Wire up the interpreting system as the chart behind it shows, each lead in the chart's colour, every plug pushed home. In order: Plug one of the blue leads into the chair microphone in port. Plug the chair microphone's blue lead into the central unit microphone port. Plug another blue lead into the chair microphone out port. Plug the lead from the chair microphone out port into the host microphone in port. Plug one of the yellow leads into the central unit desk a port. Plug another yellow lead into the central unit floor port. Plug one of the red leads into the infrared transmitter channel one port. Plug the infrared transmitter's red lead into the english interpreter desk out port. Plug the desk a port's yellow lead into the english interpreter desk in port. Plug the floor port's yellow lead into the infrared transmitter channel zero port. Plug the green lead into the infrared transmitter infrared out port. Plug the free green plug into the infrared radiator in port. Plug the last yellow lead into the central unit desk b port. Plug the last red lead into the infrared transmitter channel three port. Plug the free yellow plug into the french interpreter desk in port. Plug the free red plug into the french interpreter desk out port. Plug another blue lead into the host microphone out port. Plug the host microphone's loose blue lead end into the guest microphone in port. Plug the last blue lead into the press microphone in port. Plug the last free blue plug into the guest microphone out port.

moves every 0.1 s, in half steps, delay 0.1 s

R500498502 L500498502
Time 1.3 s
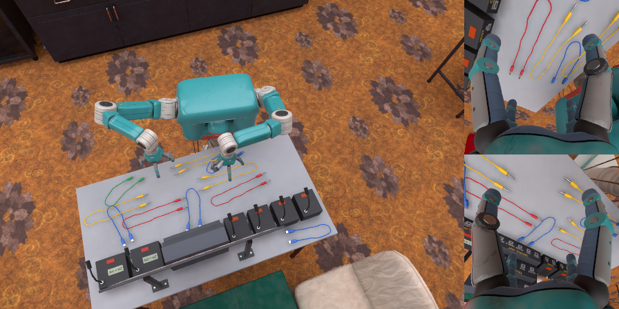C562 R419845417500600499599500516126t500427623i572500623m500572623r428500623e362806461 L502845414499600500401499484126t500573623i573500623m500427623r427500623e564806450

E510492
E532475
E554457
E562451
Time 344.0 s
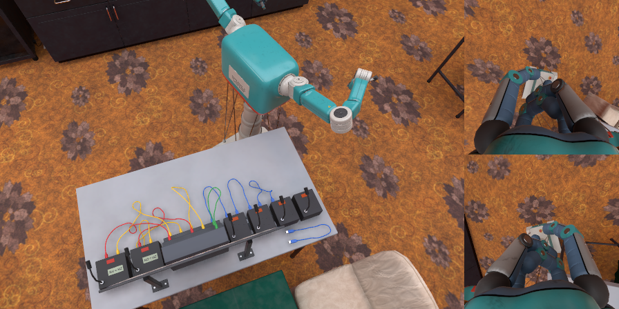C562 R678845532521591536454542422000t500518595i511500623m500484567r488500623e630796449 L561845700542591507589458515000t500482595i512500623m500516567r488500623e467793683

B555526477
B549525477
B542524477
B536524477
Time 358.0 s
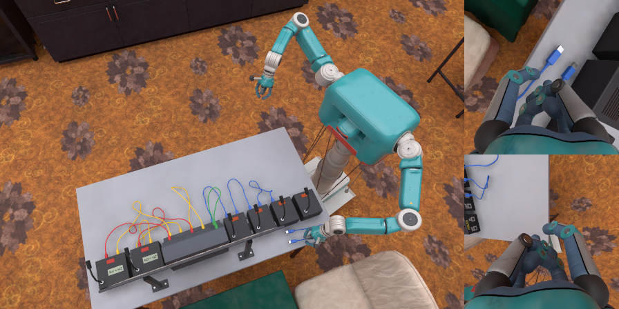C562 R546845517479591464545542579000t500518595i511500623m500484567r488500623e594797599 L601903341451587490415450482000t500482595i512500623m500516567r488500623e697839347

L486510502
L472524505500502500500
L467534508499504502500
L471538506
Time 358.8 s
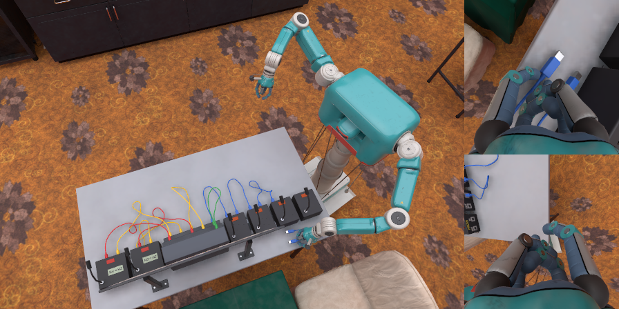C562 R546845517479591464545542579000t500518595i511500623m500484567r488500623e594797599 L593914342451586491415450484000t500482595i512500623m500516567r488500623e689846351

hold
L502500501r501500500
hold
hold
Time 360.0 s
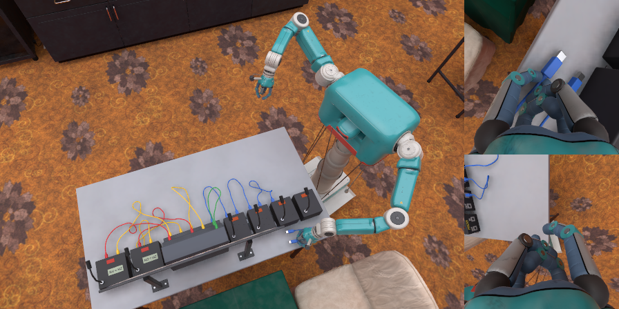C562 R546845517479591464545542579000t500518595i511500623m500484567r488500623e594797599 L593915342451587491415450484000t500482595i508500622m500516567r493500621e689847351

hold
hold
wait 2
L508474503
L517446504
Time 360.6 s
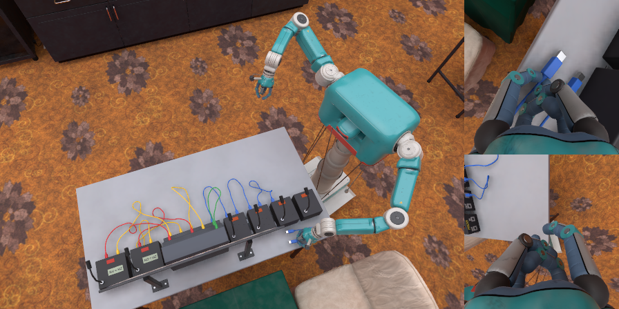C562 R546845517479591464545542579000t500518595i511500623m500484567r488500623e594797599 L593915342451587491415450484000t500482595i508500621m500516567r493500621e689847351

L517414504e527448480
L514394505500500503500
L510380507499498504500
L507372507499498509500
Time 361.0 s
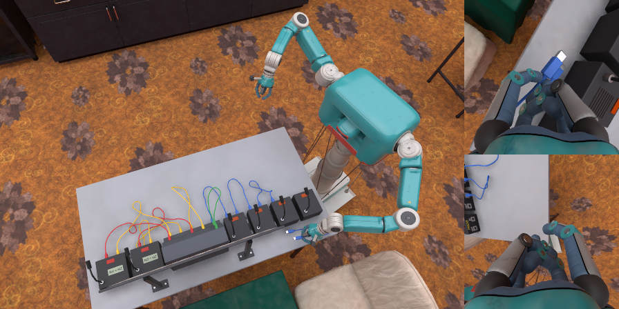C562 R546845517479591464545542579000t500518595i511500623m500484567r488500623e594797599 L597896343450586491416449484000t500482595i508500621m500516567r493500621e694837347

L505366506497496515500
L504366505496494519500
L501366506497494522500
L501368506495494524500e527450497
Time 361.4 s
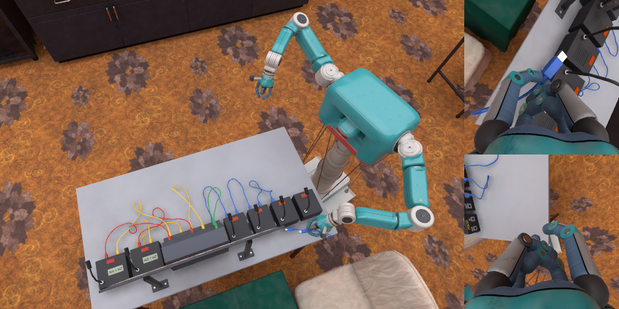C562 R546845517479591464545542579000t500518595i511500623m500484567r488500623e593797599 L597867344440579487423439482000t500482595i508500621m500516567r493500621e701825345

L503368507494494523500e524446500
L503366507493494524500
L501368508494494523500
L501364506494494523500
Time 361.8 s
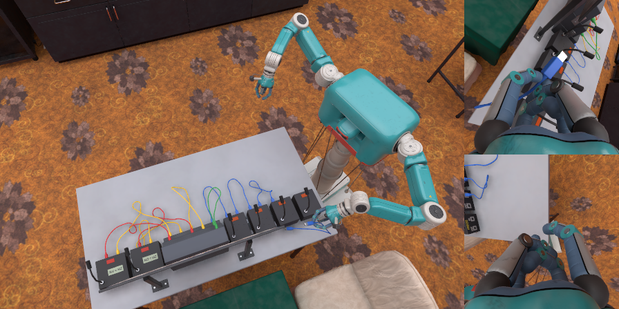C562 R546846517479591464545542579000t500518595i511500623m500484567r488500623e593797599 L597838346428567480436425482000t500482595i508500621m500516567r493500621e706815344

L502368504494492523500
L503368507493492524500
L501368508493494524500
L501368506491494523500e494458508
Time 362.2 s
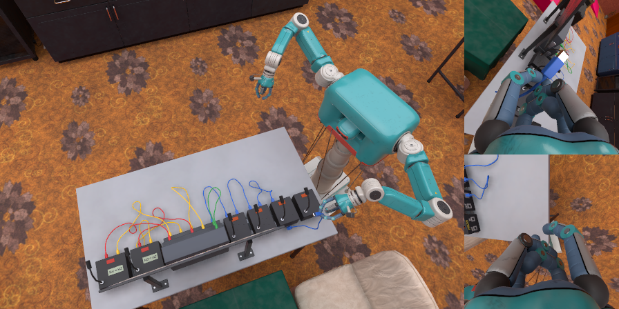C562 R546845517479591464545542579000t500518596i511500623m500484567r488500623e594797599 L597809347419552473451415483000t500482595i508500621m500516567r493500621e708807346

L501368506491494523500e489460509
L503368507491494523500e485460511
L501370506491492523500e481462513
L500366507491492523500e477462515
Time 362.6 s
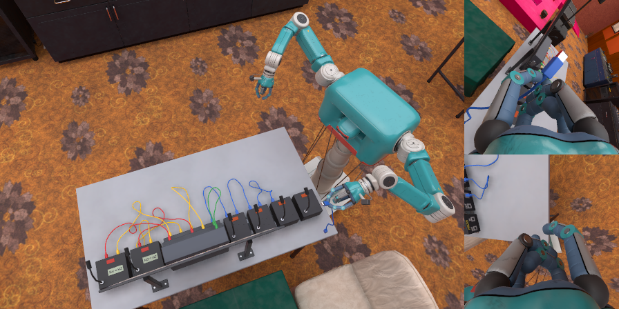C562 R546845517479591464545542579000t500518595i511500623m500484567r488500623e594796599 L598781348413536466466407487000t500482595i508500621m500516567r493500621e705798348

L495368514492494521500e466458520
L491368523492498519500e460452525
L484370533494500513500
L477380543497502508500
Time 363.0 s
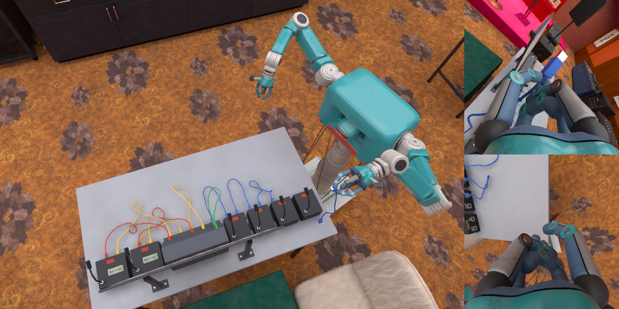C562 R546845517479591464545542579000t500518595i511500623m500484567r488500623e594796599 L596752351410521462481402492000t500482595i508500621m500516567r493500621e698789352

L471400555498506503500
L466422562500508500500
L464456565501508498500
L464484568501508498500
